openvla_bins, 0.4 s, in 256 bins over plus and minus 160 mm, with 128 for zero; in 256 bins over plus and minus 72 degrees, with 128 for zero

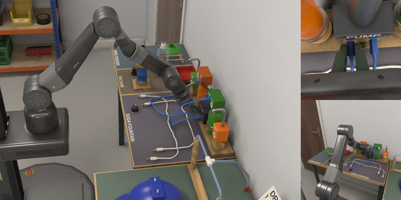R 209 46 1887, 53 62 58, 18 59 -79, 13. Base. Camera 1209, 3 -80 -60

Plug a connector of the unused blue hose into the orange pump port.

126 128 128 128 127 129 0 128 128 128
